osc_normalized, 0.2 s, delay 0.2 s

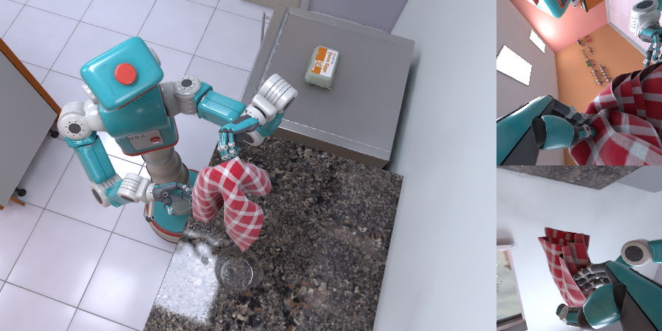R 359 71 1243, 78 25 58, -18 97 -18, 34, tips 10 9 82, 14 53 83, 3 53 83, -8 54 80, -19 55 72. L 335 188 1410, 85 -38 -37, 26 90 -34, 0, tips 10 -23 83, 14 -33 83, 2 -32 84, -8 -30 79, -17 -30 72. Camera 614 129 2122, -34 12 -93, 27 96 3

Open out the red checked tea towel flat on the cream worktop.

[0.012, 0.018, 0.033, -0.007, 0.014, 0.069, -0.07, 0.000, 0.000, 0.000, 0.000, 0.000, 0.000, 0.000, 0.000, 0.000, 0.000, 0.000, 0.000, 0.000, 0.000, 0.000, 0.000, 0.000, 0.000, 0.000, 0.000, 0.000, 1.00, 0.000, 0.000, 0.000, 0.000, 0.000, 0.000, 0.000, 0.000, 0.000, 0.000, 0.000, 0.000, 0.000, 0.000, 0.000]
